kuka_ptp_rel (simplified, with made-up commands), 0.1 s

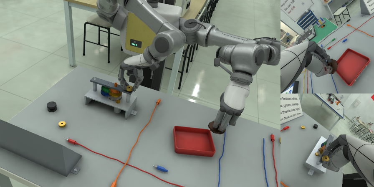R joints 129 11 -108 70 131 -105 165, 595 65 125, 0 0 -100, -13 -99 0, 16, tips 16 33 134, 26 65 135, 6 65 135, -11 47 60. L joints 67 83 -50 108 78 -71 38, 673 403 128, 0 0 -100, -100 10 0, 9, tips 16 -37 134, 26 -63 136, 7 -61 135, -11 -46 63. Torso joints 493. Camera 1286 244 648, -78 -15 -61, -27 96 11

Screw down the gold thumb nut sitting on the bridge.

R: PTP_REL {A1 0.13, A2 0.04, A3 -0.03, A4 0.31, A5 -0.15, A6 0.17, A7 0.04}
R: GRIP(0.7)
R: SET_thumb({thumb_x 0.5, thumb_y -6.5, thumb_z 2.5})
R: SET_index({index_x 0.9, index_y 3.7, index_z 1.4})
R: SET_middle({middle_x 0.0, middle_y 3.2, middle_z 1.6})
L: GRIP(0.0)
